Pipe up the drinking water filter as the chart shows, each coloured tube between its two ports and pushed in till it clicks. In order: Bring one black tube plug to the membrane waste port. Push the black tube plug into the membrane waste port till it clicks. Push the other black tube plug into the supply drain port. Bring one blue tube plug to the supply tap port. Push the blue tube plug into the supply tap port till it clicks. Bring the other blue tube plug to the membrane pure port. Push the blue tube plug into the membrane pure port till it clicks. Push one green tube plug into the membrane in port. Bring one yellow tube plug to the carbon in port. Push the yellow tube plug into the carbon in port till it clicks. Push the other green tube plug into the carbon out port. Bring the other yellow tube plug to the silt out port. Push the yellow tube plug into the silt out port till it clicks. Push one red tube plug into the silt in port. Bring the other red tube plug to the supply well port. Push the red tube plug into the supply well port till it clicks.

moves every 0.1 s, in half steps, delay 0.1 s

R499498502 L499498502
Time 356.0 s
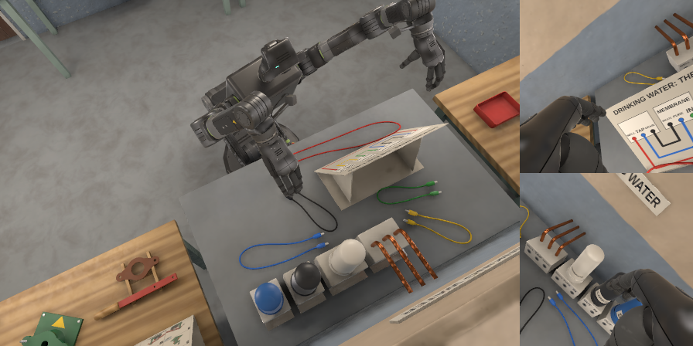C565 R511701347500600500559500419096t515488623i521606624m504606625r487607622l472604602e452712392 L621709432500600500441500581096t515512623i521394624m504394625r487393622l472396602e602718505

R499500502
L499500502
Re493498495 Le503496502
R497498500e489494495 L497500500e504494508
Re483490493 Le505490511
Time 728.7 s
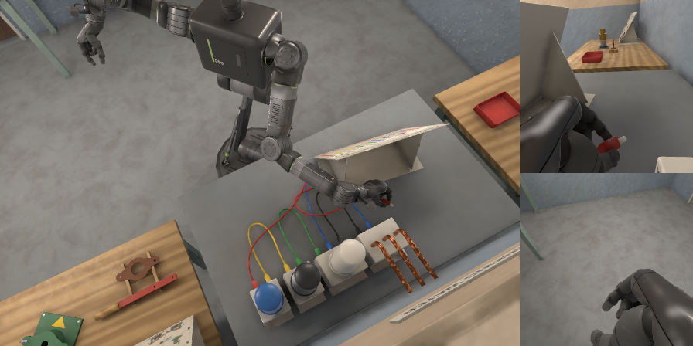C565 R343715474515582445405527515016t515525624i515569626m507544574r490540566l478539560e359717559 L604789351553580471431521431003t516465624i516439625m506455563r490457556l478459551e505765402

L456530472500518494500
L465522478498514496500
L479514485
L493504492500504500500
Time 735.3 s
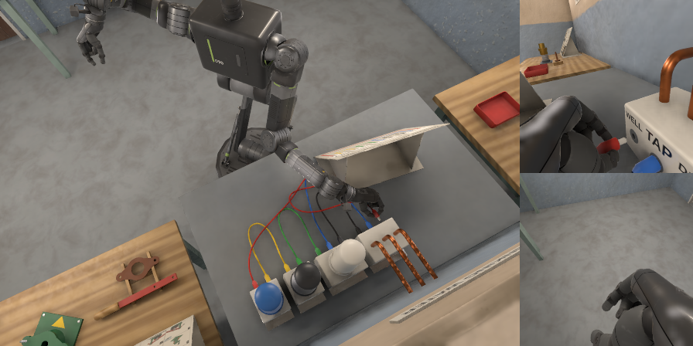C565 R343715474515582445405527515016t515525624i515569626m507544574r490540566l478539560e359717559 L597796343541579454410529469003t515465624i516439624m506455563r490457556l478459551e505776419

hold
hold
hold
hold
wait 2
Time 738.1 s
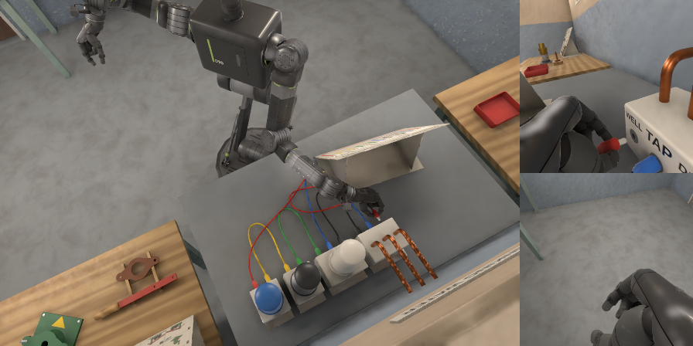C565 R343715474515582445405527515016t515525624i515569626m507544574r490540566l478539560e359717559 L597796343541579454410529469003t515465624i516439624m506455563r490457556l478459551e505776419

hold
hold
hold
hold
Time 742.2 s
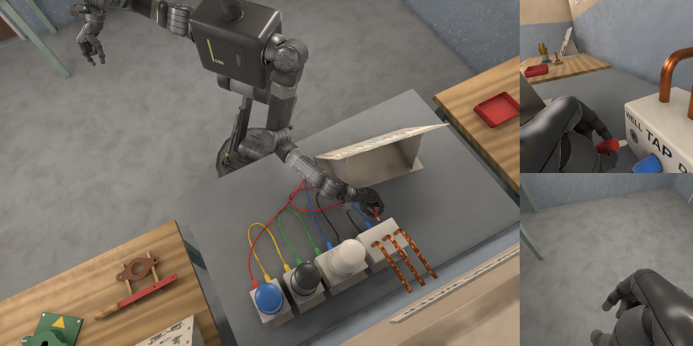C565 R343715474515582445405527515016t515525624i515569626m507544574r490540566l478539560e359717559 L597796343541579454410529469003t514465623i516439624m506455563r490457556l478459551e505776419

L501502493486506493500
L503500490
L505500487
L507500486
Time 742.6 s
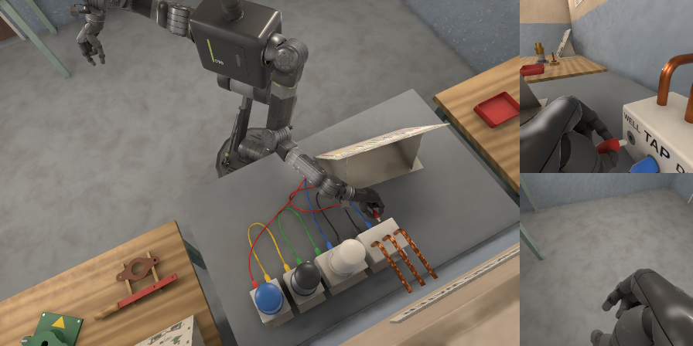C565 R343715474515582445405527515016t515525624i515569626m507544574r490540566l478539560e359717559 L597796342543574448410531470003t514465624i516439624m506455563r490457556l478459551e506777421

L507500486
L505500487
L504500490
Lt504480493i503518494
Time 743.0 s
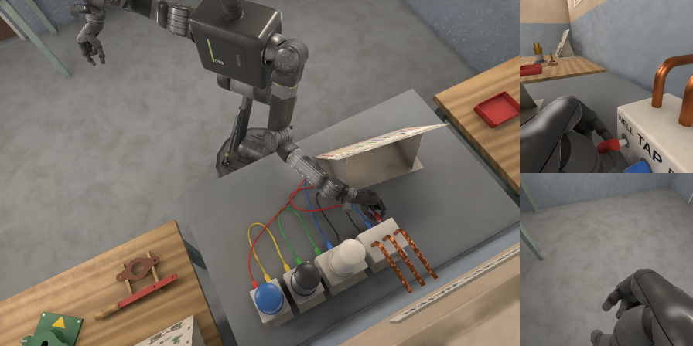C565 R343715474515582445405527515016t515525624i515569626m507544574r490540566l478539560e359717559 L598796339543574448410530469003t514465624i516439624m506455563r490457556l478459551e507777419

L501500493t505476490i504522491
Lt506472487i504526488
Lt506469485i502531484
Lt508466482i499532482
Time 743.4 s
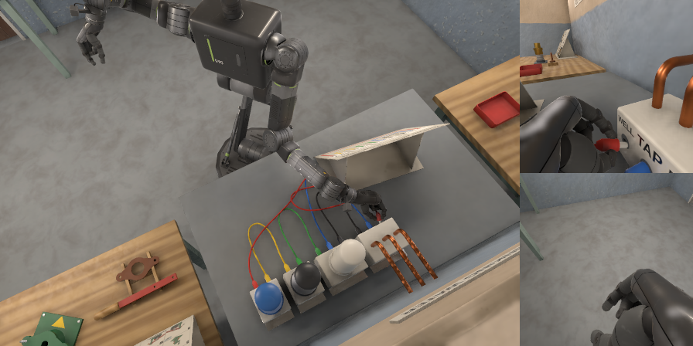C565 R343715474515582445405527515016t515525624i515569626m507544574r490540566l478539560e359717559 L598796339543574448410530469001t512463623i523440625m506455563r490457556l478459551e508777419

Lt510462478i504536478
Lt510466483i505532483m500500499
L502500499t510473489i504526489m500499498r500499499l500499499
Lt510481493i502518493
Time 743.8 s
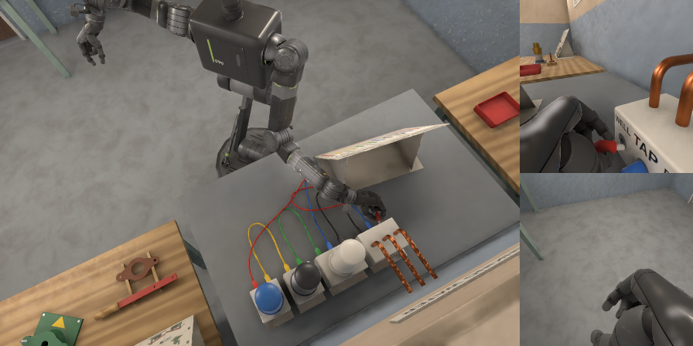C565 R343715474515582445405527515016t515525624i515569626m507544574r490540566l478539560e359717559 L598796339543574448410530470000t507463622i517440624m506455563r490457556l478459551e508776418

Lt509481494r500500499
Li503519493m500501501
Lt508477492i503521492r500501501
Lt508479493i503519493
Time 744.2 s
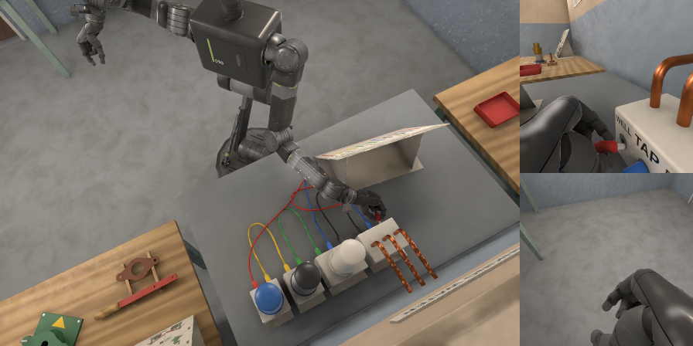C565 R343715474515582445405527515016t515525624i515569626m507544574r490540566l478539560e359717559 L598796339543574448410530470003t509465624i516440625m506454561r490456555l478458550e508776419

hold
Lt507475490i502524490l500501501
Lt508471487i503527487
L499500498t509466483i503533483
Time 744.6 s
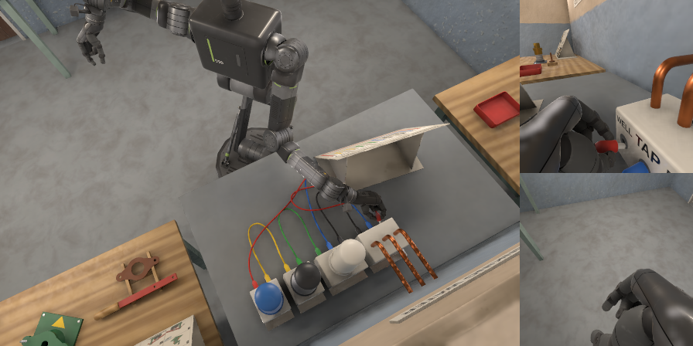C565 R343715474515582445405527515016t515525624i515569626m507544574r490540566l478539560e359717559 L599796339543574448410531469001t510464624i519440625m506455562r490457556l478458550e508776419

L497502503t510462480i502535480
L495502509t510468485i504530485r500499499l500499499
L494500511t510476490i503523490m500499499
L495500509t510479493i502519493
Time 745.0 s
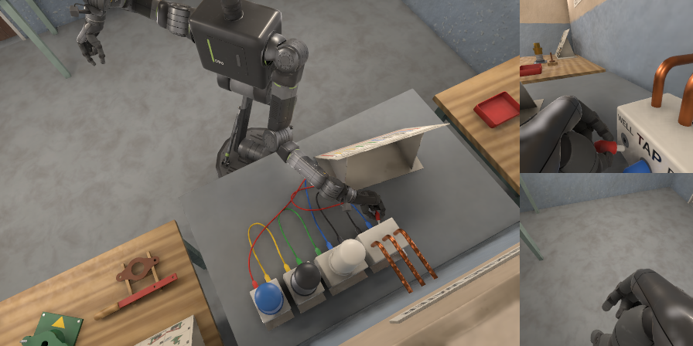C565 R343715474515582445405527515016t515525624i515569626m507544574r490540566l478539560e359717559 L598796340543574448410530470000t507463623i517441625m506455562r490457556l478458551e507777419

hold
Lm500501501
hold
hold
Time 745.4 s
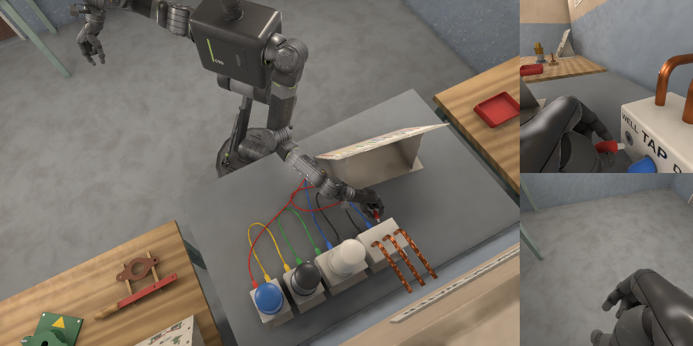C565 R343715474515582445405527515016t515525624i515569626m507544574r490540566l478539560e359717559 L597796341543574448410530470003t510465624i515439625m506454561r490456555l478458550e506777421

hold
hold
hold
hold
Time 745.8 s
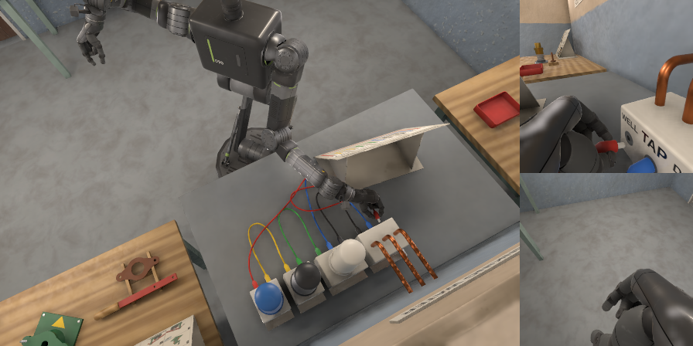C565 R343715474515582445405527515016t515525624i515569626m507544574r490540566l478539560e359717559 L597796341543574448410530470002t511465624i515439626m506455562r490456555l478458550e506777421

hold
hold
hold
hold
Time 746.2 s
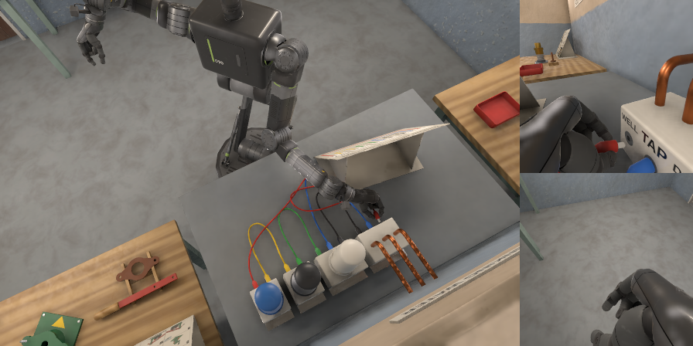C565 R343715474515582445405527515016t515525624i515569626m507544574r490540566l478539560e359717559 L597796341543574448410530470002t511465624i515439626m506455562r490456555l478458550e506777421

hold
hold
hold
hold
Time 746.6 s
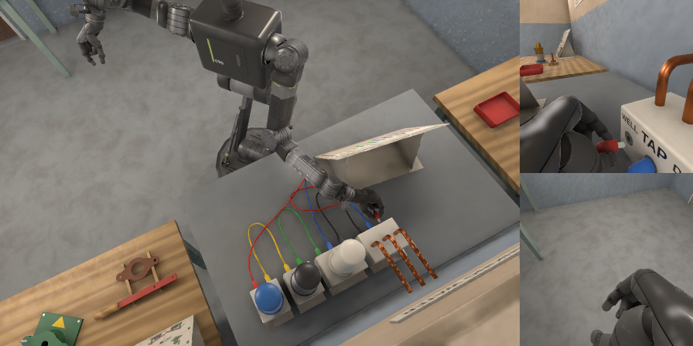C565 R343715474515582445405527515016t515525624i515569626m507544574r490540566l478539560e359717559 L597796341543574448410530470002t511465624i515439626m506455562r490456555l478458550e506777421

hold
hold
hold
hold
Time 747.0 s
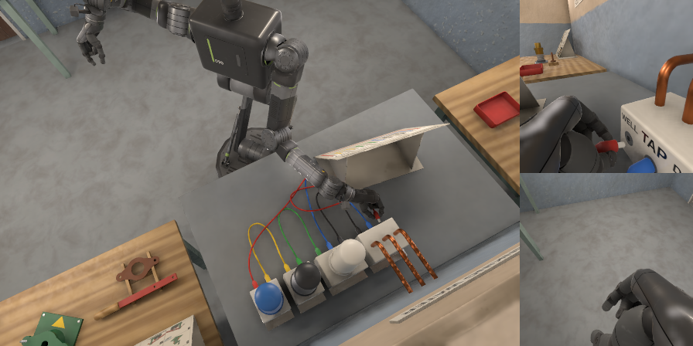C565 R343715474515582445405527515016t515525624i515569626m507544574r490540566l478539560e359717559 L597796341543574448410530470002t512465624i515439626m506455562r490456555l478458550e506777421

hold
hold
hold
hold
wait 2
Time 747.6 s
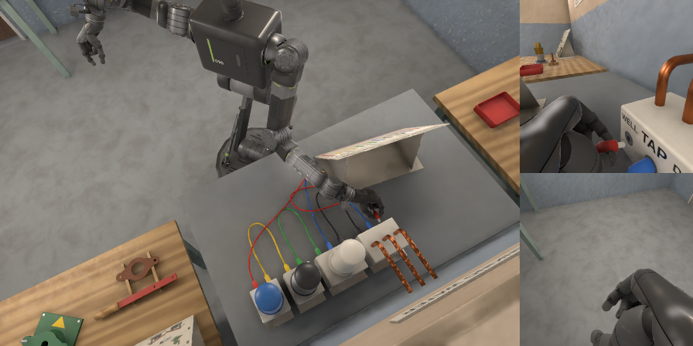C565 R343715474515582445405527515016t515525624i515569626m507544574r490540566l478539560e359717559 L597796341543574448410530470002t512465624i515439626m506455562r490456555l478458550e506777421

Lt504478492i504522492r500501501l501501501
hold
hold
hold
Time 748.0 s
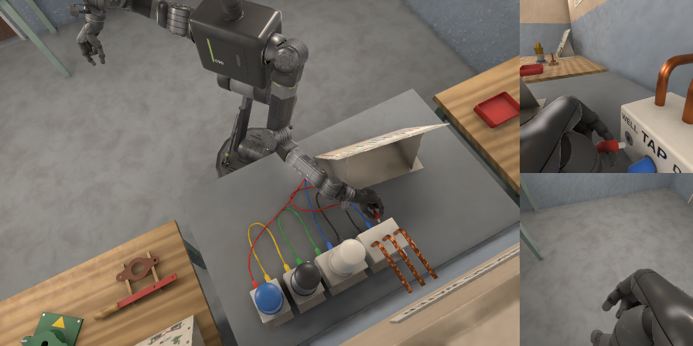C565 R343715474515582445405527515016t515525624i515569626m507544574r490540566l478539560e359717559 L597796341543574448410530470002t511465624i517439626m506455562r490457556l478458551e506777421

hold
hold
hold
hold
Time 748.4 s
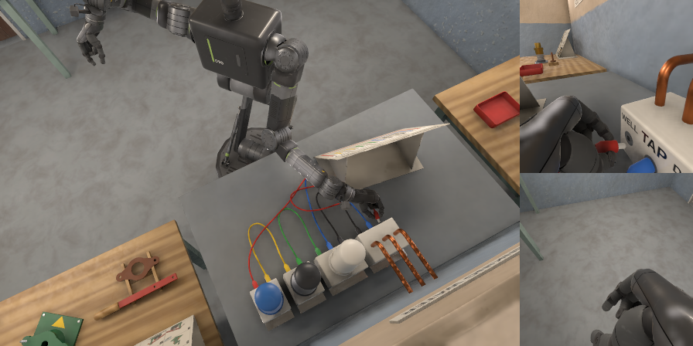C565 R343715474515582445405527515016t515525624i515569626m507544574r490540566l478539560e359717559 L597796341543574448410530470002t511465624i517440626m506455562r490457556l478459551e506777421

hold
hold
hold
hold
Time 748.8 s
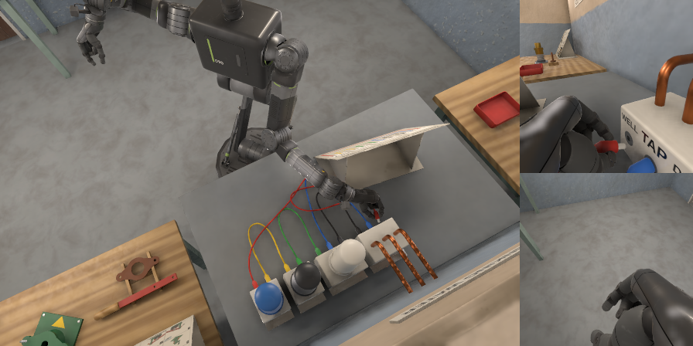C565 R343715474515582445405527515016t515525624i515569626m507544574r490540566l478539560e359717559 L597796341543574448410530470002t511465624i517440626m506455562r490457556l478459551e506777421

hold
hold
Lt506477492
hold
